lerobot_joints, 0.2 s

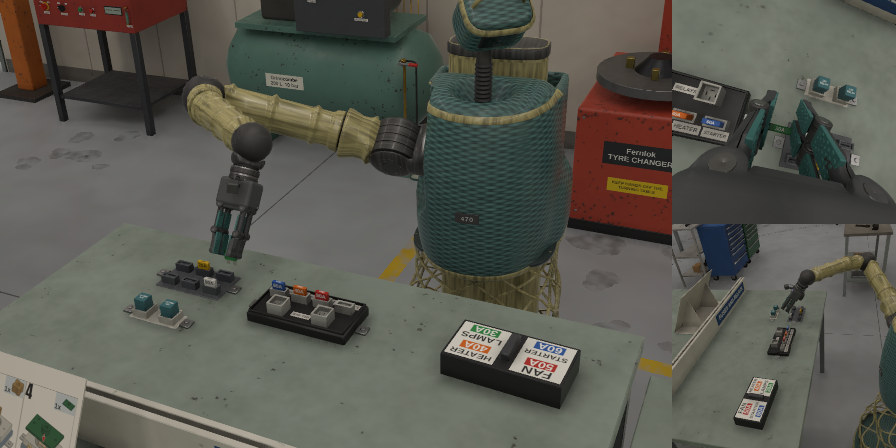R joints 147 72 51 123 82 73 55, 684 -406 134, 58 -7 -81, -11 -99 1, 28. Torso joints 426. Base. Camera 2070 420 1049, -81 -34 -48, -35 93 -5
{"j1.pos": 146.7, "j2.pos": 72.1, "j3.pos": 50.7, "j4.pos": 122.6, "j5.pos": 82.2, "j6.pos": 73.3, "j7.pos": 54.7, "grip.pos": 25, "t1.pos": 425.8, "forward.pos": 0.0, "left.pos": 0.0, "turn_left.pos": 0.0}

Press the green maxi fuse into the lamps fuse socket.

{"j1.pos": 145.3, "j2.pos": 66.4, "j3.pos": 51.4, "j4.pos": 124.1, "j5.pos": 82.7, "j6.pos": 71.5, "j7.pos": 61.4, "grip.pos": 0, "t1.pos": 425.9, "forward.pos": 0.0, "left.pos": 0.0, "turn_left.pos": 0.0}
